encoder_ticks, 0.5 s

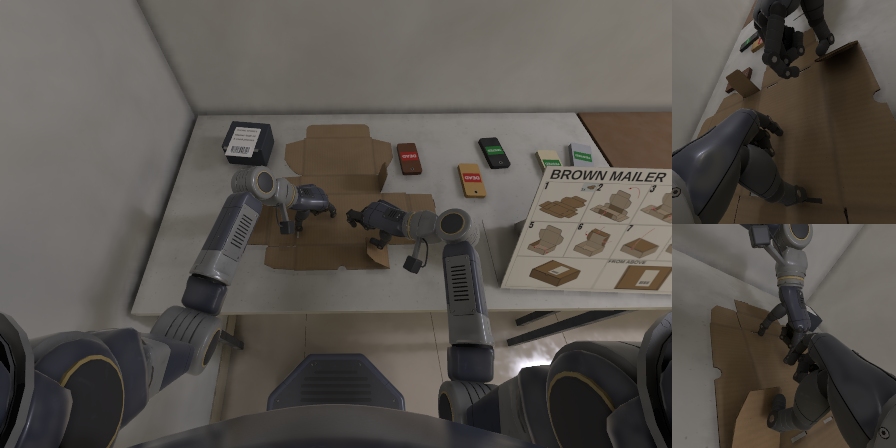R joints 1 3 3 92 54 -71 -65, 445 -64 50, 12 35 -93, 54 76 36, 28, tips 16 17 106, 16 77 108, 6 43 75, -10 40 66, -21 39 60. L joints 14 24 -30 74 42 -70 -55, 505 51 15, 2 -2 -100, -42 91 -2, 55, tips 15 1 124, 15 -95 125, 6 -44 74, -10 -41 66, -21 -39 60. Torso joints 617. Base. Head 0 59. Camera 98 0 682, 51 0 -86, 0 -100 0
2062,2077,2080,3096,2660,1242,1308,28,16,17,106,16,77,108,6,43,75,-10,40,66,-21,39,60,2205,2320,1708,2887,2523,1249,1427,55,15,1,124,15,-95,125,6,-44,74,-10,-41,66,-21,-39,60,617,0,0,2048,2048,2722

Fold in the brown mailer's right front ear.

2011,2093,2031,3073,2525,1293,1387,28,17,17,106,16,77,108,6,44,75,-10,40,66,-21,39,60,2203,2315,1706,2876,2519,1254,1426,54,19,1,125,16,-93,125,6,-44,74,-10,-41,65,-21,-39,60,617,0,0,2048,2048,2721
